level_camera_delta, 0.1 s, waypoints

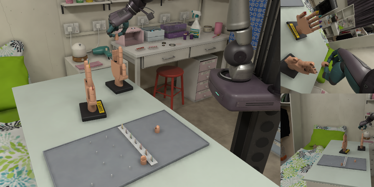R -116 257 1067, -27 87 41, -84 -1 -54, 5, tips 18 32 107, 18 59 108, 7 45 63, -10 42 56, -22 42 50. Base. Camera 528, 0 46 89, 100 0 0

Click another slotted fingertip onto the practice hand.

R503538514501500500495t500507497i501493496m500500500r500499501l501499501 B500500500
